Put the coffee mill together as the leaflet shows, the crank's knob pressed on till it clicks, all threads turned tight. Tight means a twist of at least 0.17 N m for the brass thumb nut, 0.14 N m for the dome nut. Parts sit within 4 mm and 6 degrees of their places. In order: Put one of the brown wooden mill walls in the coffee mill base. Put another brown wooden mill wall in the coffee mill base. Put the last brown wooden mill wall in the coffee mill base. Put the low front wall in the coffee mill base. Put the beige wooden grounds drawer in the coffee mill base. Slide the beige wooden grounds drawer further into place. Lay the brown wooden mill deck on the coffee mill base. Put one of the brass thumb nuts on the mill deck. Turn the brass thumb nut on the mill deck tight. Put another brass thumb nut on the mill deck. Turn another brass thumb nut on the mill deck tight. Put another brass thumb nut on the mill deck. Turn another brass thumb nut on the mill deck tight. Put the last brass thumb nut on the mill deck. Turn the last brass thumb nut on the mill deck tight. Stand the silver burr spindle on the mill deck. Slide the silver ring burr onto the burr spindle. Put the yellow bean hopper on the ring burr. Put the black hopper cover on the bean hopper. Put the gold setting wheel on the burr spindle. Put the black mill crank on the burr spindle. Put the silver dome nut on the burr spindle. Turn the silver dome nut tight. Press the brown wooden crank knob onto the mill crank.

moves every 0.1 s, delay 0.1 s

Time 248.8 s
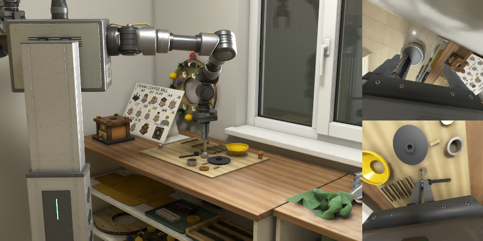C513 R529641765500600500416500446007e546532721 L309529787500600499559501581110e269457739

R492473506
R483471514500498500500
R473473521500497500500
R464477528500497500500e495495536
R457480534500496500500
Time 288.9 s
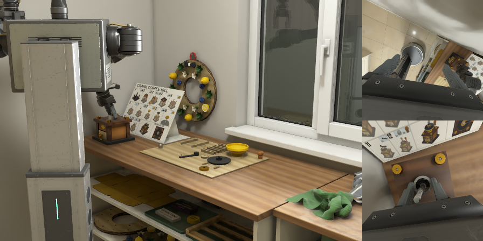C513 R410635851529593524563500422044e427541797 L309529788500600499559501580110e269457739

R498489498
R500492499
R500496500
hold
hold
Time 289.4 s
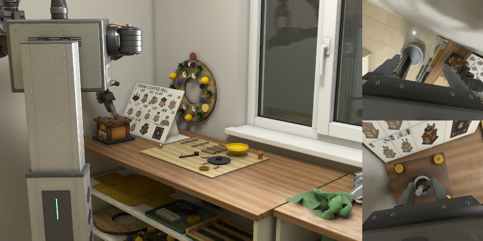C513 R409631850529593524563500422044e428539797 L309529787500600499559501581110e269457739

hold
hold
hold
hold
hold
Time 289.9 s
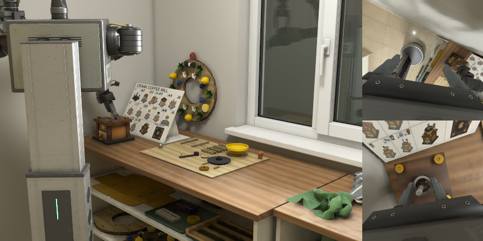C513 R409631850529593524563500422044e428539797 L309529787500600499559501581110e269457739

R499501500
R499502500
R499504499
R499506499
R499508499
R499508499500500500500
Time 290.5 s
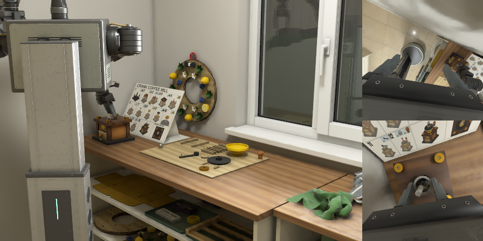C513 R409633850530592524563500422044e426541796 L309529787500600499559501580110e269457739

R498507499
R497506498
hold
hold
hold
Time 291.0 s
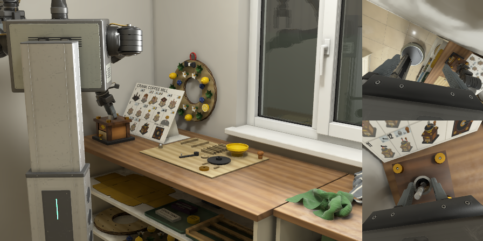C513 R409634851530592524562500422044e425542796 L309529787500600499559501580110e269457739

R498504498
R498501498
R498496498
R499491498
R499490498
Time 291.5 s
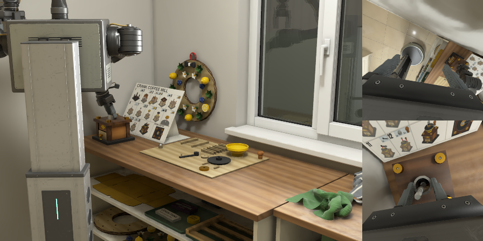C513 R409634850530592524563500422044e427540797 L309529788500600499559501581110e269457739

R500492499
hold
R501499500
hold
hold
